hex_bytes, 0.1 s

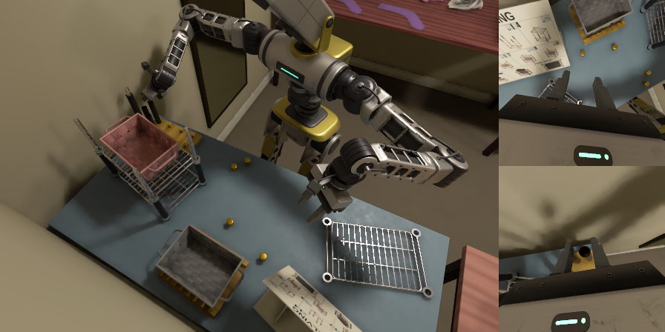R -457 805 929, -63 70 33, 46 -1 89, 33. L 135 657 313, -39 91 -14, -33 1 94, 44. Base. Camera 986, -2 82 57, 100 2 0

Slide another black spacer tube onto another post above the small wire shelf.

7DB7FF824800800800B3A800800800800800800990800800800
